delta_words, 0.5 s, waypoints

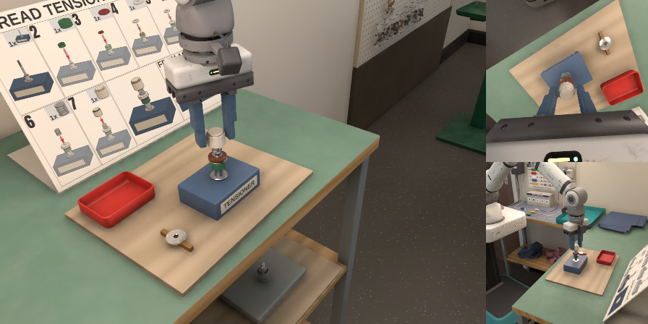R -55 334 556, 0 100 0, -89 0 -45, 35. Camera 457, -2 57 82, 100 4 0

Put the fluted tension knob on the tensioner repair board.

R right 1 down 1 away 1 cw 35
